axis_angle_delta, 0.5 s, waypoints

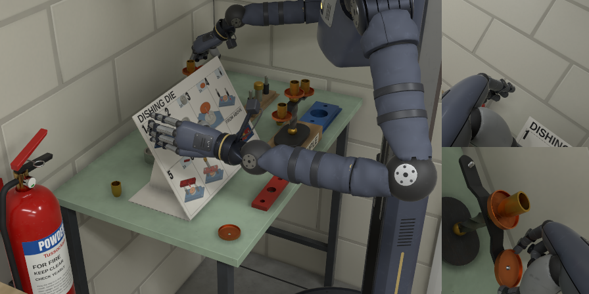R 393 -558 127, -1 -31 -95, 100 -4 0, 34, tips 15 13 124, 15 78 125, 6 45 63, -10 42 56, -22 42 51. L 476 133 303, 36 -91 -18, -90 -29 -32, 96, tips 15 12 123, 21 -106 124, 4 -106 125, -13 -107 122, -28 -104 102. Base. Camera 447 1398 989, -4 -86 -51, -100 6 -2

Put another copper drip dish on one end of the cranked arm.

right position: 0.0 0.0 -0.6; rotation: -0.28 -0.80 0.54 0.1; gripper: 1.9; thumb: 0.1 1.2 -0.1; index: 0.1 -1.2 -0.2; middle: 0.0 0.0 0.0; ring: 0.0 0.1 0.0; little: 0.0 0.0 0.0
left position: 0.0 0.0 0.0
base: 0.0 0.0 0.0
